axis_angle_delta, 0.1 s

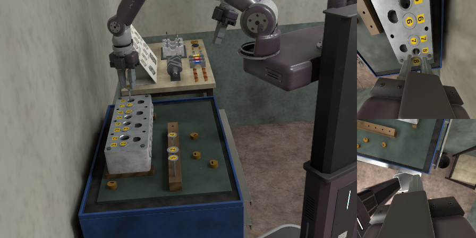R 344 160 272, 2 40 -92, 100 -4 0, 0. L 391 522 177, 0 0 -100, 76 66 0, 27. Base. Camera -854 950 736, 78 -39 -48, -48 -87 -8

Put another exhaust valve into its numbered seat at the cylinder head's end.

right position: 0.0 0.0 0.0
left position: 0.1 0.0 -2.3; rotation: 0.66 -0.75 0.01 0.1; gripper: 0.1
